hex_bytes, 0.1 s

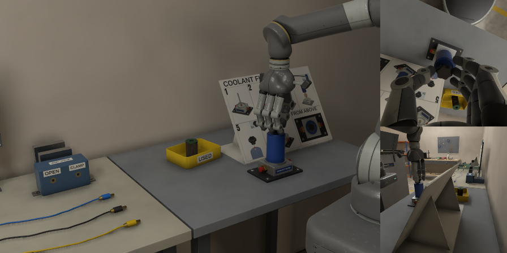R 259 440 1338, 0 100 1, -67 0 -75, 38, tips 0 -32 176, 30 29 178, 0 30 178, -30 28 178. Camera 607, -1 31 95, 100 3 0

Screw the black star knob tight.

8008008007F17F97EDC4C80087A7E78007C57F48007C17F88007BE7F4
